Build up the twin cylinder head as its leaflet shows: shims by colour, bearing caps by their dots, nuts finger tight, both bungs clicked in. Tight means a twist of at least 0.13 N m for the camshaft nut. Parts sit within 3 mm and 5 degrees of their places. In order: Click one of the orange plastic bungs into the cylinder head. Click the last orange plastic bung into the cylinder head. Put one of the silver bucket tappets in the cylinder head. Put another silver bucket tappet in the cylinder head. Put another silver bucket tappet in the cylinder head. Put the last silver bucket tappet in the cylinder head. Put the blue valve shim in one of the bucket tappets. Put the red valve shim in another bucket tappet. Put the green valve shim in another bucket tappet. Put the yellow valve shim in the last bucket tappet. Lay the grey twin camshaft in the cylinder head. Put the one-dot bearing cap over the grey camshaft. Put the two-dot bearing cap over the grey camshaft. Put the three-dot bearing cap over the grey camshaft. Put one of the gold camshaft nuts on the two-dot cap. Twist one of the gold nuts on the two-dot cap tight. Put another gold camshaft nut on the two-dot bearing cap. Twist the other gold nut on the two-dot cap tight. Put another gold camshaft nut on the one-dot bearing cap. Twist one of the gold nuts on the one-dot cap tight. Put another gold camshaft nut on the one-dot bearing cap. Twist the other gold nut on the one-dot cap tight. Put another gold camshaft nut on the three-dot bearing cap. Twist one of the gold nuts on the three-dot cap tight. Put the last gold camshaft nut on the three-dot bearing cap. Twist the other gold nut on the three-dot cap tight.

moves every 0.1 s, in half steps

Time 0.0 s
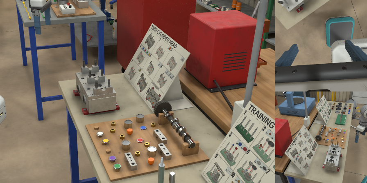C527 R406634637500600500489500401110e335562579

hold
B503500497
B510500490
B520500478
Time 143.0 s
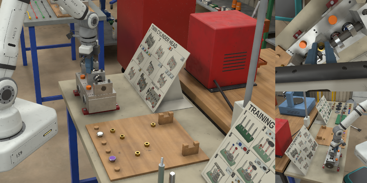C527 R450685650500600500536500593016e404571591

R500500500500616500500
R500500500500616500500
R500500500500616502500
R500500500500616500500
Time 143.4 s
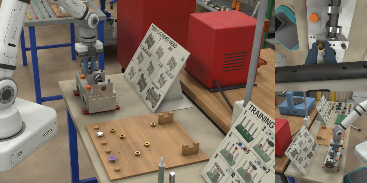C527 R450685650500600500593500536016e404571592

R500500500500616500500
R500500500500616500500
R500500500500616500500
R500500500500616500500
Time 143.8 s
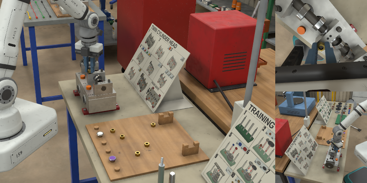C527 R450685650500600500589500455016e404571592

R500500500500616500500
R500500500502616500500
R500500500502616500500
R500500500500616500500
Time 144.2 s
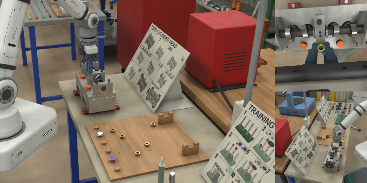C527 R450686650500600500527500404016e404571592

R500500500500616502500
R500500500502616502500
R500500500502616500500
R500500500500616500500
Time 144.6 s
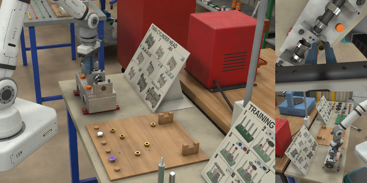C527 R450686649500600500446500416016e404571592

R500500500500616500500
R500500500502616500500
R500500500500616500500
R500500500500616500500
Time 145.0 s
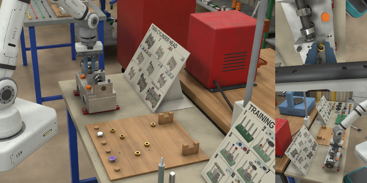C527 R450686649500600500401500483016e404571592

R500500500502616500500
R500500500500608500510
R500500500500570500507
R500500500500528500500
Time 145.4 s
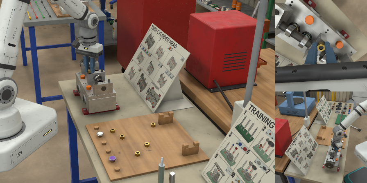C527 R450686649500600500410500544022e404571592

hold
R500500500500492500500
R500500500500450500500
R500500500500406500500
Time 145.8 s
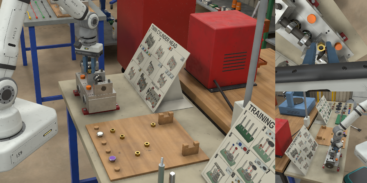C527 R450686649500600500403500522023e404571592

R500500500500384500500
R500500500500380500500
R500500500500380500500
R500498500500378500500
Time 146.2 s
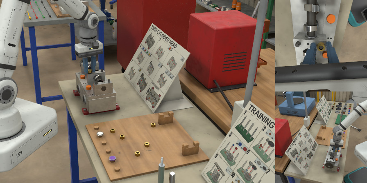C527 R450686650500600500419500441023e404571592

R500498500500378500500
R500498500500378500500
R500500500500380500500
R500500500500380500500
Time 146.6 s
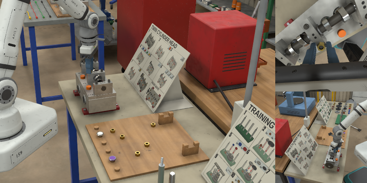C527 R450686650500600500494500400023e404571592

R500500500500378500500
R500500500500378500500
R500500500500380498500
R500500498500380498500
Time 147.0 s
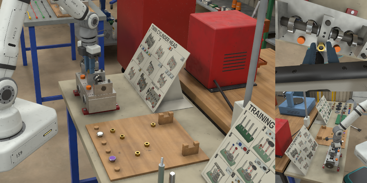C527 R450686650500600500572500431023e404571592

R500498498500378500500
R500498500500378500500
R500500502500380500500
R500500500500380498500
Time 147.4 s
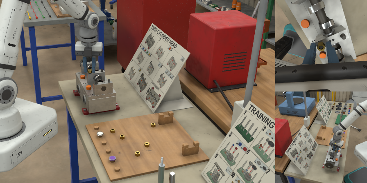C527 R450686650500600500599500511023e404571591

R500500500500378498500
R500498500500378500500
R500500500500378500500
R500500500500380500500
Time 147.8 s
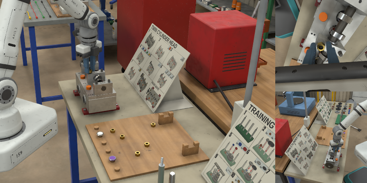C527 R450686650500600500555500584023e404571591

R500500498500380498500
R500498500500386498477
R500500500500426500500
hold
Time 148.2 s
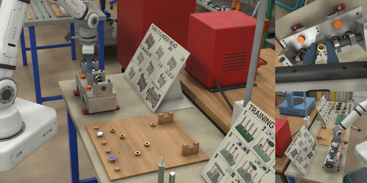C527 R450685650500600500493500600018e404571591

R500500500500496500500
hold
hold
R500498500500508500500
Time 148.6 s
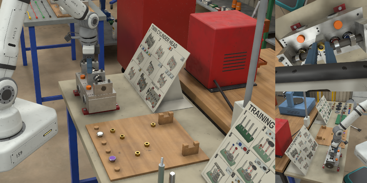C527 R450685650500600500493500600016e404571592

R500498500500548500500
R500500500500594500500
R500500500500616500500
R500500500500620500500
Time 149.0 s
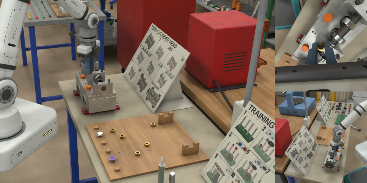C527 R450686650500600500555500583016e404571592

R500500500500622500500
R500500500500622500500
R500500500500620500500
R500500500500620500500
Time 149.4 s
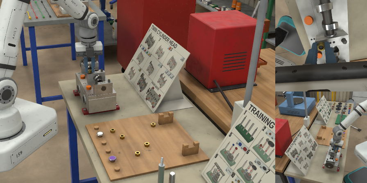C527 R450686650500600500599500511016e404571592

R500500500500622502500
R500500500502622500500
R500500500500622500500
R500500500500622502500
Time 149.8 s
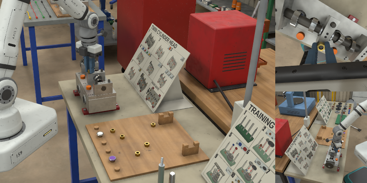C527 R450686650500600500572499431016e404571592

R500500500500622502500
R500500500500620500500
R500500500502620500500
R500500500502622500500
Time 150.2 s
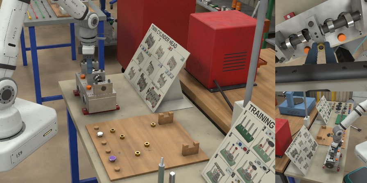C527 R450686650500600500494500400016e404571592

R500500500500622500500
R500500500500620500500
R500500500502620500500
R500500500502622500500
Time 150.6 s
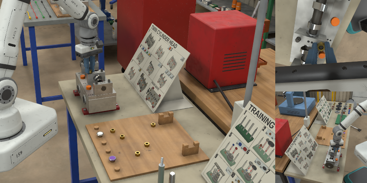C527 R450686650500600500420500441016e404571592

R500500500500622500500
R500500500500622500500
R500500500500620500500
R500498500500612500500
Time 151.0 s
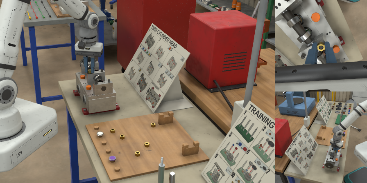C527 R450686649500600500403500523016e404571592

R500498500500574500500
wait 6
R500496500
hold
hold
R500496500502500500510
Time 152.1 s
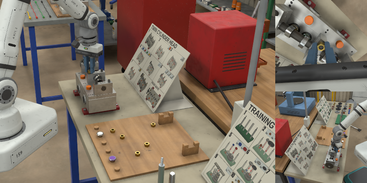C527 R450686649500600500410500544016e404571592

R500496500502500500507
hold
hold
hold
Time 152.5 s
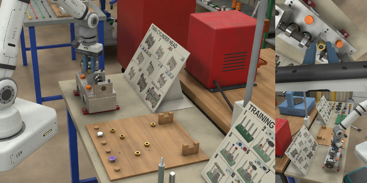C527 R450685650500600500410500544023e404571591

hold
R500500500498474500500
R500500500498428500500
R500500500500394500500
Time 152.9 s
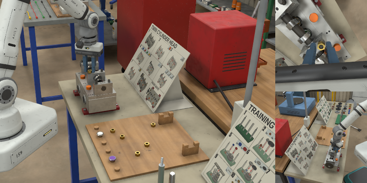C527 R450685650500600500401500512023e404571592

R500500500500382500500
R500500498500378500500
R500500500500378500500
R500500500500378500500
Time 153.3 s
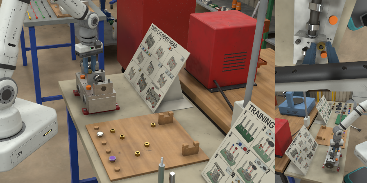C527 R450685650500600500427500432023e404571591

R500500500500380500500
R500500500500380500500
R500500500500378500500
R500500500500378500500
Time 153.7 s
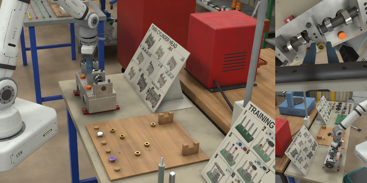C527 R450685650500600500505500400023e404571591

R500500500500380500500
R500500500500380500500
R500500500500378500500
R500500500500378498500
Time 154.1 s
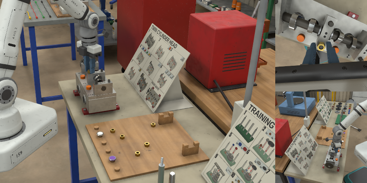C527 R450686650500600500580500440023e404571592

R500500500500378498500
R500498498500380500500
R500498500500380500500
R500500500500378500500
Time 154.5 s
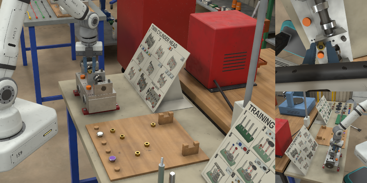C527 R450685650500600500598500522023e404571591

R500500500500378498500
R500500500500380498500
R500500500500380500500
R500500500500378500500
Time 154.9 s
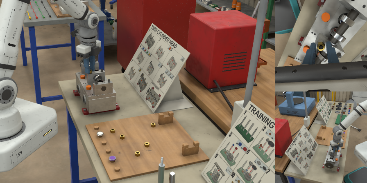C527 R450685650500600500546500589023e404571592

R500500500500378500500
R500498498500404500477
R500498500500452500500
hold
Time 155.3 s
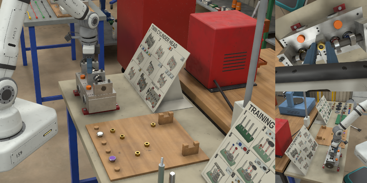C527 R450685650500600500493500600017e404571591

R500500500
hold
hold
R500500500500526500500
R500500500500572500500
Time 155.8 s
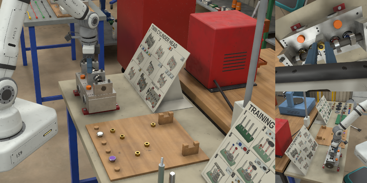C527 R450685650500600500500500600016e404571592

R500502500500606500500
R500502500500620500500
R500502500500622500500
R500502500500620500500
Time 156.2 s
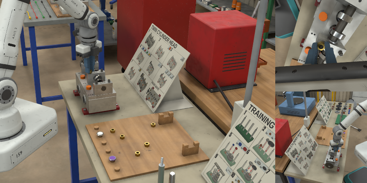C527 R450685649500600500572500569016e404571591

R500502500500620500500
R500502500500622500500
R500502500500622500500
R500502500500620500500
